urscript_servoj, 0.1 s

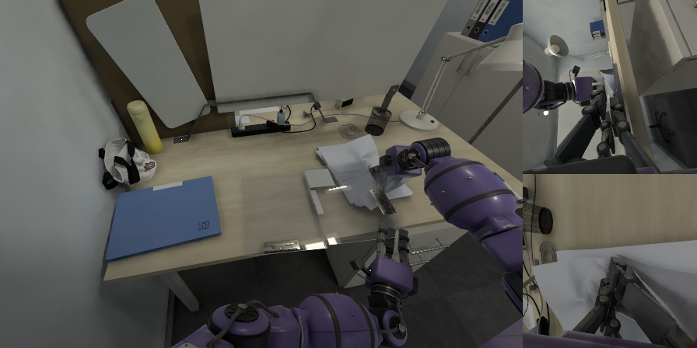R joints 36 54 6 77 -138 59 104, 663 -550 31, 56 -15 -82, -79 22 -58, 0. L joints 65 -16 -92 50 -65 -61 27, 423 -438 30, 80 -60 2, -1 -4 -100, 1. Torso joints 421. Camera 182 -13 599, 68 -13 -72, -19 -98 0
servoj([0.6316, 0.9385, 0.0985, 1.3453, -2.4025, 1.0303, 1.8130]) # right
rq_move(255) # right
servoj([1.1289, -0.2875, -1.5991, 0.8753, -1.1429, -1.0701, 0.4671]) # left
rq_move(253) # left
set_torso([0.421])

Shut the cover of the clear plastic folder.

servoj([0.6578, 0.9172, 0.0736, 1.2769, -2.4098, 1.0090, 1.7962]) # right
servoj([1.1098, -0.2864, -1.6142, 0.8980, -1.1553, -1.0875, 0.4660]) # left
rq_move(255) # left
set_torso([0.420])
